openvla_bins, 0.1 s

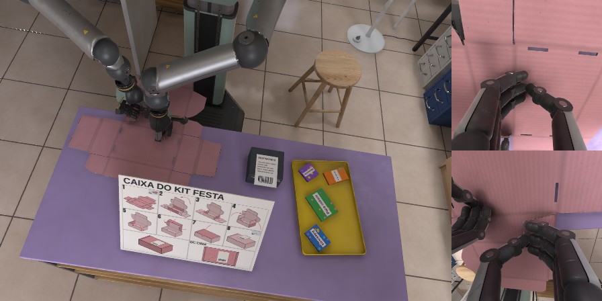R -323 -144 1191, 2 47 88, -98 -15 11, 0, tips 0 -4 140, 23 7 142, 0 10 143, -23 7 143. L -234 -61 1193, -10 45 89, -18 87 -46, 0, tips 0 7 143, 23 -7 145, 0 -8 145, -23 -8 145. Base. Camera 1899, 10 -44 -89

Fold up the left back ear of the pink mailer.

129 129 129 128 126 129 0 128 128 128 128 128 128 128 128 128 128 128 128 128 128 128 128 128 128 0 128 128 128 128 128 128 128 128 128 128 128 128 128 128 128
